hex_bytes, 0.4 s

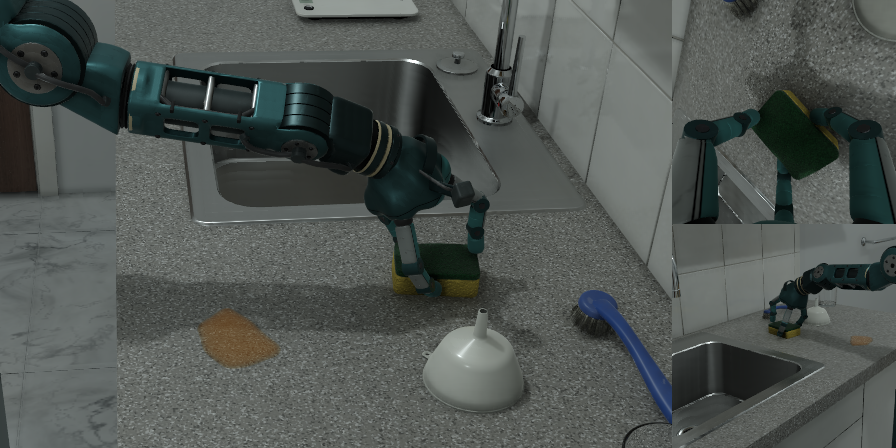R 154 675 1067, 43 90 9, -88 44 -18, 68, tips 0 -41 153, 37 21 153, -37 21 152. Camera 705, 3 51 86, 100 -5 0

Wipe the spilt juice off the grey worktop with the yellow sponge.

81D8577ED80080080093E80082F8007FB803801805803801
